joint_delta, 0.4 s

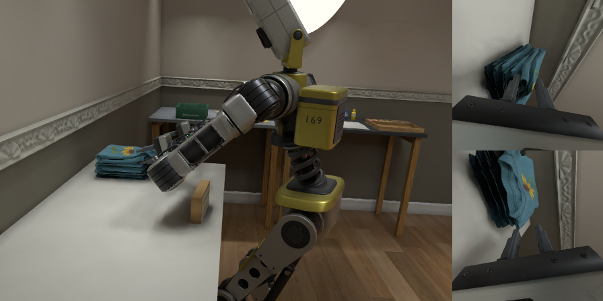R joints 60 43 -90 109 -12 -39 -4, 544 -62 883, 83 45 -32, 28 15 95, 32. L joints 43 25 -77 107 -24 -89 -4, 520 91 869, 93 18 -31, 31 6 95, 32. Torso joints 378. Base. Camera -293 1095 1255, 42 -87 -27, -89 -45 6

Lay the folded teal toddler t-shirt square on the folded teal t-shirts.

R564503467514587486472503 L496492480541488448497501 B500500500
